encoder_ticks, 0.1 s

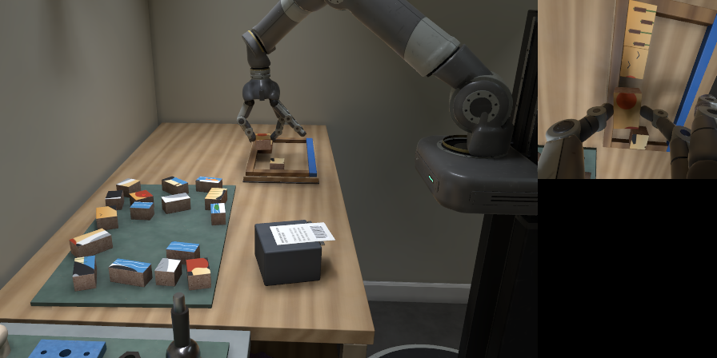R joints 17 47 -34 81 5 72 99, 549 -400 100, -4 -1 -100, -99 -10 4, 42, tips 0 -34 176, 30 116 164, 0 31 178, -30 119 162. Torso joints 765. Base. Camera 457 1046 527, 5 -93 -37, -100 -5 0
2237,2584,1658,2971,2110,2871,3174,42,0,-34,176,30,116,164,0,31,178,-30,119,162,765,0,0,2048

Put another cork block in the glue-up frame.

2247,2596,1647,2955,2123,2880,3205,27,0,-33,175,30,120,161,0,27,177,-30,120,161,765,0,0,2048
